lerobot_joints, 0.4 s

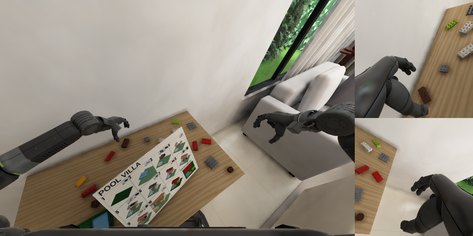R joints -6 67 20 126 69 -77 12, 370 -372 312, 1 0 -100, 97 26 1, 69, tips 15 5 125, 24 89 126, 6 89 125, -10 40 66, -22 39 59. L joints 35 65 -46 114 49 -59 35, 451 300 200, -1 0 -100, -98 19 1, 80, tips 15 1 124, 24 -94 125, 7 -95 126, -10 -40 66, -22 -39 60. Torso joints 374. Base. Head 0 47. Camera 71 0 726, 68 0 -73, 0 -100 0
{"right_j1.pos": -6.1, "right_j2.pos": 66.6, "right_j3.pos": 20.0, "right_j4.pos": 125.9, "right_j5.pos": 69.5, "right_j6.pos": -77.1, "right_j7.pos": 12.2, "right_grip.pos": 72, "right_thumb_x.pos": 15.2, "right_thumb_y.pos": 4.9, "right_thumb_z.pos": 124.5, "right_index_x.pos": 24.1, "right_index_y.pos": 88.5, "right_index_z.pos": 125.6, "right_middle_x.pos": 6.1, "right_middle_y.pos": 88.7, "right_middle_z.pos": 125.5, "right_ring_x.pos": -9.8, "right_ring_y.pos": 40.3, "right_ring_z.pos": 66.0, "right_little_x.pos": -21.5, "right_little_y.pos": 39.3, "right_little_z.pos": 59.1, "left_j1.pos": 35.2, "left_j2.pos": 65.2, "left_j3.pos": -46.2, "left_j4.pos": 113.6, "left_j5.pos": 48.6, "left_j6.pos": -59.1, "left_j7.pos": 34.7, "left_grip.pos": 84, "left_thumb_x.pos": 15.2, "left_thumb_y.pos": 0.9, "left_thumb_z.pos": 124.4, "left_index_x.pos": 24.0, "left_index_y.pos": -94.4, "left_index_z.pos": 125.2, "left_middle_x.pos": 6.5, "left_middle_y.pos": -94.6, "left_middle_z.pos": 125.5, "left_ring_x.pos": -10.0, "left_ring_y.pos": -40.1, "left_ring_z.pos": 65.8, "left_little_x.pos": -21.6, "left_little_y.pos": -38.9, "left_little_z.pos": 59.9, "t1.pos": 373.8, "forward.pos": 0.0, "left.pos": 0.0, "turn_left.pos": 0.0, "pan.pos": 0.0, "tilt.pos": 47.0}

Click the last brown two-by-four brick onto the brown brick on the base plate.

{"right_j1.pos": -6.1, "right_j2.pos": 66.6, "right_j3.pos": 19.9, "right_j4.pos": 125.9, "right_j5.pos": 69.5, "right_j6.pos": -77.1, "right_j7.pos": 12.2, "right_grip.pos": 71, "right_thumb_x.pos": 15.3, "right_thumb_y.pos": 5.4, "right_thumb_z.pos": 124.5, "right_index_x.pos": 24.2, "right_index_y.pos": 88.3, "right_index_z.pos": 125.6, "right_middle_x.pos": 6.1, "right_middle_y.pos": 89.3, "right_middle_z.pos": 125.5, "right_ring_x.pos": -9.9, "right_ring_y.pos": 40.5, "right_ring_z.pos": 65.6, "right_little_x.pos": -21.6, "right_little_y.pos": 39.4, "right_little_z.pos": 58.6, "left_j1.pos": 30.7, "left_j2.pos": 59.2, "left_j3.pos": -48.2, "left_j4.pos": 97.1, "left_j5.pos": 44.2, "left_j6.pos": -47.5, "left_j7.pos": 30.5, "left_grip.pos": 84, "left_thumb_x.pos": 15.3, "left_thumb_y.pos": 0.4, "left_thumb_z.pos": 124.4, "left_index_x.pos": 24.0, "left_index_y.pos": -93.9, "left_index_z.pos": 125.9, "left_middle_x.pos": 6.5, "left_middle_y.pos": -94.8, "left_middle_z.pos": 125.5, "left_ring_x.pos": -10.0, "left_ring_y.pos": -40.1, "left_ring_z.pos": 65.6, "left_little_x.pos": -21.4, "left_little_y.pos": -38.9, "left_little_z.pos": 59.9, "t1.pos": 373.8, "forward.pos": 0.0, "left.pos": 0.0, "turn_left.pos": 0.0, "pan.pos": 0.0, "tilt.pos": 47.0}
